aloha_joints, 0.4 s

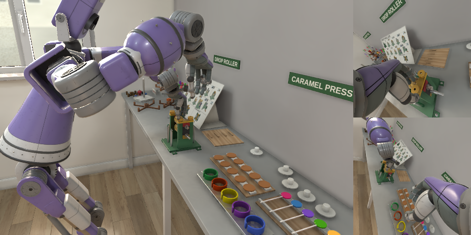R joints 142 85 -95 106 111 -79 -16, 420 -349 395, 0 0 -100, 77 64 0, 35, tips 15 22 124, 23 71 125, 6 72 125, -10 40 66. L joints 115 9 -106 93 65 -99 131, 509 2 188, 1 -1 -100, -69 -72 0, 34, tips 15 -22 124, 23 -71 125, 6 -71 125, -10 -40 66. Torso joints 472. Base. Camera 94 -1038 592, 33 88 -35, 94 -35 1
[2.012, 0.152, -1.846, 1.624, 1.140, -1.723, 2.288, 0.35, 0.015, -0.022, 0.124, 0.023, -0.071, 0.125, 0.006, -0.071, 0.125, -0.010, -0.040, 0.066, 2.483, 1.488, -1.662, 1.849, 1.930, -1.374, -0.274, 0.36, 0.015, 0.022, 0.124, 0.023, 0.071, 0.125, 0.006, 0.072, 0.125, -0.010, 0.040, 0.066, 0.472, 0.000, 0.000, 0.000]

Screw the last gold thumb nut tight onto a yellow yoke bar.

[1.927, -0.028, -1.810, 1.215, 1.372, -1.931, 2.682, 0.35, 0.015, -0.023, 0.124, 0.023, -0.071, 0.125, 0.006, -0.071, 0.125, -0.010, -0.040, 0.066, 2.480, 1.489, -1.664, 1.850, 1.930, -1.370, -0.274, 0.35, 0.015, 0.022, 0.124, 0.023, 0.072, 0.126, 0.006, 0.073, 0.125, -0.010, 0.040, 0.066, 0.473, 0.000, 0.000, 0.000]
